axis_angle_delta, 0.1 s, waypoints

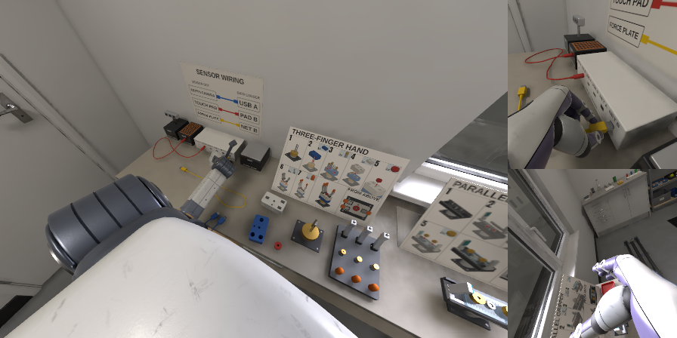R 430 -340 552, 86 -6 -50, -12 -99 -9, 96, tips 15 -12 123, 21 106 124, 4 106 125, -13 107 122, -28 104 102. L 480 532 45, 62 13 -77, 15 -99 -5, 3, tips 15 -34 124, 16 -58 125, 7 -46 62, -10 -43 56, -22 -42 51. Base. Head 39 51. Camera 110 48 686, 49 40 -77, 63 -78 0

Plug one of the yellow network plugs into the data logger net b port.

right position: 0.0 0.0 -0.1
left position: -0.8 -0.2 0.0; rotation: -0.41 -0.38 0.83 0.4; gripper: 0.0; thumb: 0.4 -2.5 -1.0; index: 0.5 2.9 -1.4; middle: 0.0 0.0 -0.1; ring: 0.0 -0.1 -0.1; little: 0.0 0.0 -0.1
base: 0.0 0.0 0.0
head: -0.6 -0.1
